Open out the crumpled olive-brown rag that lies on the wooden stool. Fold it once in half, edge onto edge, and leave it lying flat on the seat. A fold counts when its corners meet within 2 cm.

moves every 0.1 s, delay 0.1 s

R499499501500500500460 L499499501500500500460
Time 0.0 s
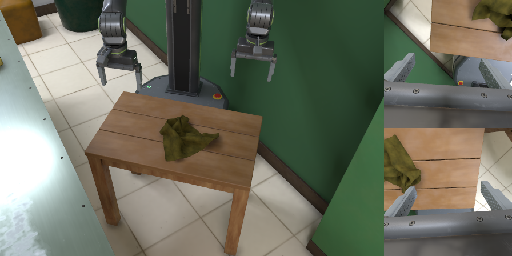C544 R444680482500600500402500521110e441605553 L550676490500600501402500521110e563613562

R500499498499497500460 L496499500500499500460
R501498493497493499460 L492498498499496500460
R502497489495489499500 L489498496499494500460
R502497485493486498460 L487498495499494500460
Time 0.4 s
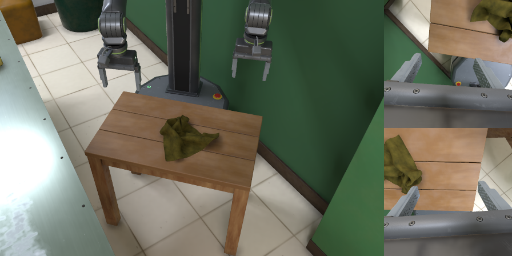C544 R445680480501600497401501513093e441604552 L548675490500600500401500517082e562613562

R504497483493485497460 L485498495499494500465
R505497483493484498460 L483498495499492500500
R507496484492484498500 L481498494499491500500
R508496485492484498500 L481498494499491500500
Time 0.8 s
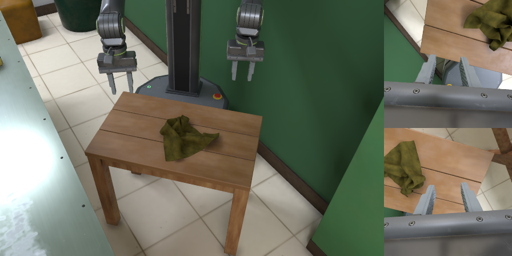C544 R447678471506599486401504486032e440603549 L540675486500600498400500504040e555615559

R510497486493484498500 L481498494499491500500
R511497487493484498500 L481498494499491500500
R513497487493483497500 L481498493499491500500
R515497488493483497500 L481498494499492500500
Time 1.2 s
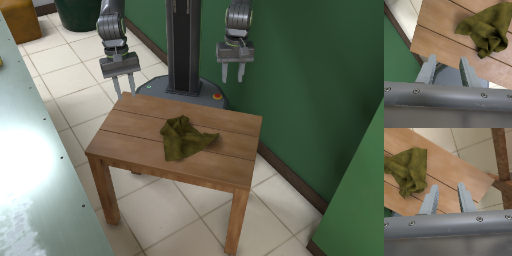C544 R453678465514597478408505461032e439601546 L532674483500600497401500490040e547615557

R515497488493484498500 L481497494499492500500
R516497489493485498500 L481497494499491499500
R517497489493484497500 L483498494499492499500
R517497490493484497500 L485498495499493500500
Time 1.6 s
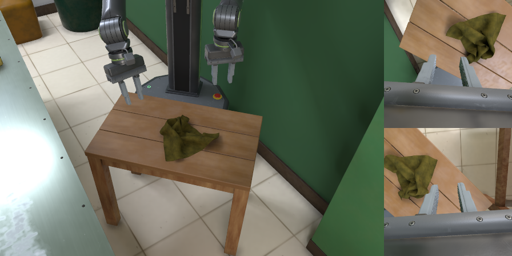C544 R460677459524593473421502439032e439598541 L524674480501600496403500477040e540615554

R514497491493486497500 L487498496499494500500
R512497494495488497500 L488498497499495500500
R507497497497493498500 L492499498499496500500
R503498500 L496499500
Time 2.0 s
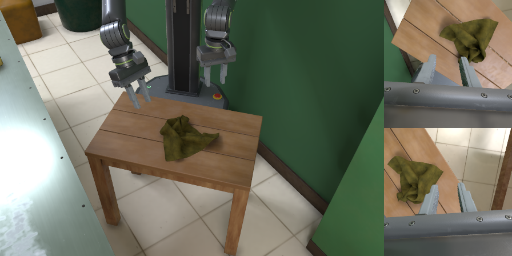C544 R465676455532590471432500426032e439595537 L519673478502600495405500470040e537614553

L499499501
hold
R500498502500499500500
hold
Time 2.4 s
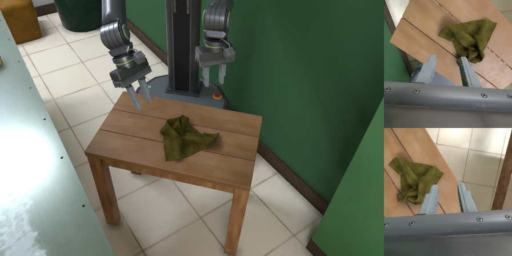C544 R465676455532590471433500426032e439594537 L519673478502600495405500469040e536614553

R499499501
hold
hold
L500498502
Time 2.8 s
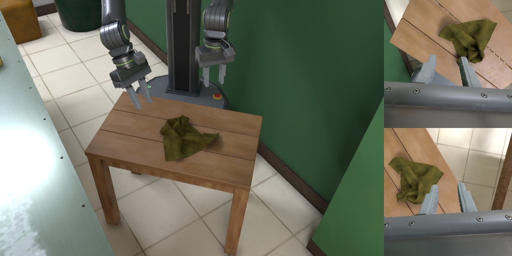C544 R465676455533590471433500425032e438594536 L519673478502600495405500469040e536614552

R499500502 L500500502
R499504502e499505498 L500506501e500506497
R500510502e499513499 L499512501e500513497
R500517502e500517498 L499517501e500518497
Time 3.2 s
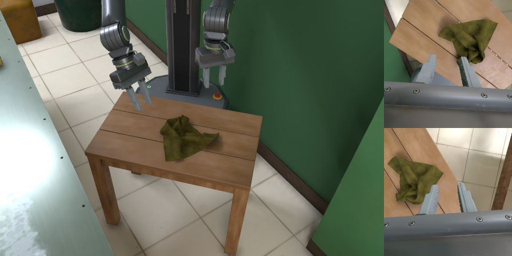C544 R465679455532590471433500426032e438597536 L519677479502600495405500469040e536617553

R500521501e499515494 L499521501e500520497
R499525501e498512490 L500525501e500520497
R499522501e498514493 L500523501e500520497
R499519502e499518498 L500519500e500520497
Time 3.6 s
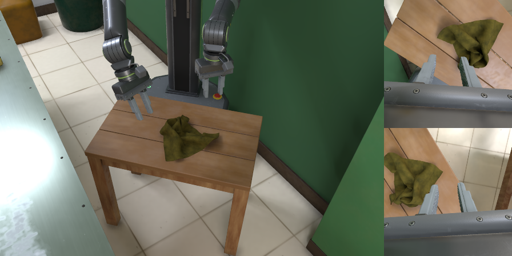C544 R465690455532590471433500426032e438604534 L519687479502600495405500469040e536626553

R500518502e500519499 L500518501e500520497
R500520502e499518496 L500520501e500520497
R500520502e499518497 L500521501e500520497
R499518502e499519498 L499520500e500520497
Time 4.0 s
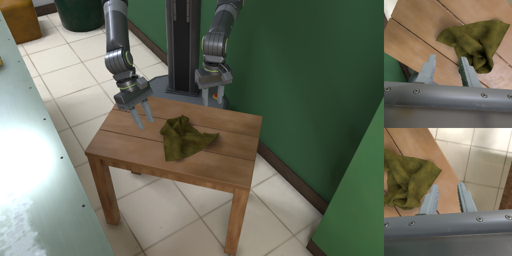C544 R465700455532590471433500426032e438614534 L519697479502600495405500469040e536636552

R499517502e499519499 L499519501e500520498
R500519502e499518497 L499519501e500520498
R500519502e499518497 L500519501e500520498
R500519501e499518497 L500520501e500520498
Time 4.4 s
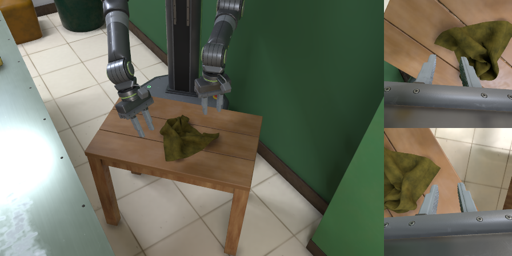C544 R465709455533590471433500426032e438623534 L519706479502600495405500469040e536645552

R499519502e499518497 L500520501e500520498
R499517502e499519499 L500518501e500519498
R499513502e500522503 L500513501e500519498
R500507502e501518504 L500507501e500514498
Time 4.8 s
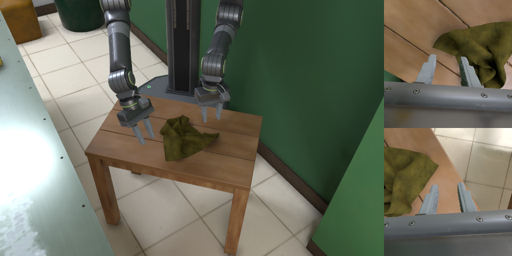C544 R465716455533590471433500426032e438630535 L519713479502600495405500469040e536652552

hold
hold
hold
hold
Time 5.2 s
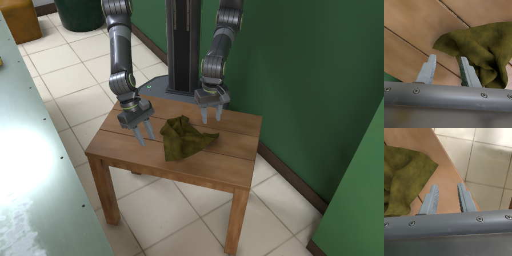C544 R465717455532590471433500426032e439635536 L519714479502600495405500469040e536656553

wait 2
Re500504501 Le500503498
R500498501e501510504 Le500507498
Re501514505 Le500510498
Re501516505 L499498501e500512498
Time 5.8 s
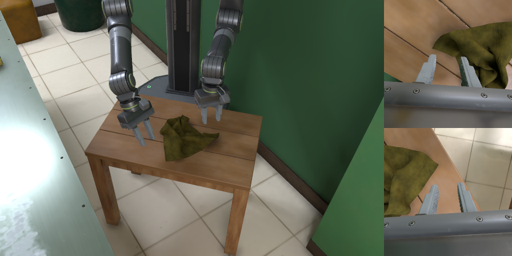C544 R465717455532590471433500426032e439638538 L519714479502600495405500469040e536657553

Re502519506 Le499514497
Re502521506 Le500516497
Re502521505 Le500517496
Re502522504 Le500518496
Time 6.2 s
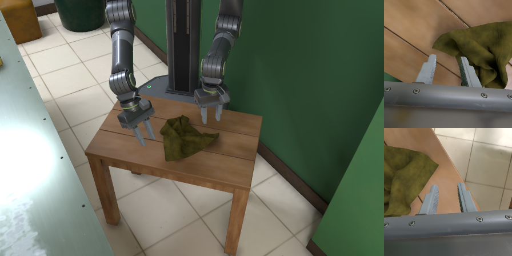C544 R465717455532590471433500426032e441649542 L519714479502600495405500469040e536666552

Re502522503 Le500519495
Re502522503 Le500519494
Re502521502 Le500519494
Re502520501 Le500519493
